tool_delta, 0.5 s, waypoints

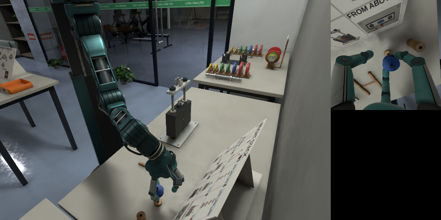R -37 551 399, -4 100 -6, -100 -4 -3, 54, tips 0 -42 152, 28 16 155, -27 16 155. Base. Camera 636, -2 51 86, 100 4 0

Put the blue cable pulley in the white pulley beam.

R494488499471545455485t500500500i487492496m513493496 B500500500
